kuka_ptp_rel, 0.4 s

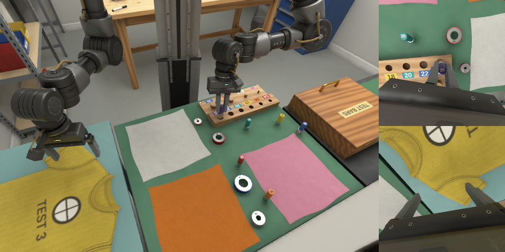R joints 2 0 18 100 -4 -102 -13, 409 -356 879, 0 0 -100, 0 -100 0, 110. L joints 12 31 -85 121 23 -89 62, 256 131 876, 26 0 -97, 0 -100 0, 16. Torso joints 945. Base. Camera 772 -69 1406, -64 10 -76, 12 99 2

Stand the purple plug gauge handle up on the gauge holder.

L: PTP_REL {A1 -0.53, A2 0.14, A3 0.65, A4 -0.23, A5 0.19, A6 0.45, A7 -0.73}
L: GRIP(10.7)
